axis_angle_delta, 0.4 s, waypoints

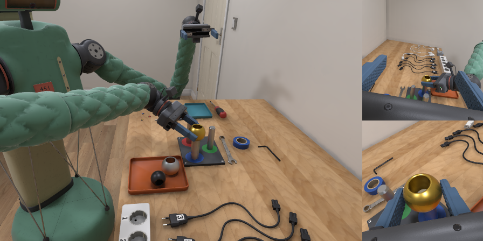R 750 73 108, 89 11 -44, 12 -99 -1, 55. L 614 342 363, 62 -78 -7, -78 -62 -7, 110. Camera 1006 -511 481, -42 78 -46, 87 49 5

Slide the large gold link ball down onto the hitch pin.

right position: 0.0 0.0 -3.9; gripper: 4.5
left position: 0.0 0.0 0.0; rotation: 0.82 -0.57 0.02 0.1
